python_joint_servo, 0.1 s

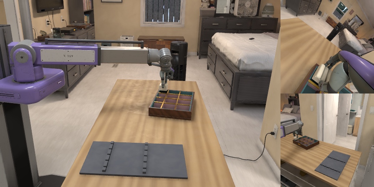R joints -26 86 228 35 -72 -71, 673 419 96, 0 0 -100, 0 100 0, 43, tips 15 15 122, 24 73 123, 7 73 123, -8 28 64, -17 31 56. Torso joints 661. Base. Camera 894 -1112 618, -22 91 -35, 97 24 0
arm.servo_j([-0.447, 1.509, 0.228, 0.611, -1.256, -1.241])
arm.gripper.move(0.043)
arm.move_thumb(0.015, 0.015, 0.122)
arm.move_index(0.024, 0.073, 0.123)
arm.move_middle(0.007, 0.073, 0.123)
arm.move_ring(-0.008, 0.028, 0.064)
arm.move_little(-0.017, 0.031, 0.056)
torso.move(0.661)
base.move(0.000, 0.000, 0.000)

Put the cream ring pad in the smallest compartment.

arm.servo_j([-0.445, 1.507, 0.228, 0.615, -1.253, -1.246])
arm.gripper.move(0.028)
arm.move_thumb(0.016, 0.028, 0.119)
arm.move_index(0.023, 0.064, 0.122)
arm.move_middle(0.006, 0.066, 0.121)
arm.move_ring(-0.008, 0.029, 0.064)
arm.move_little(-0.016, 0.031, 0.057)
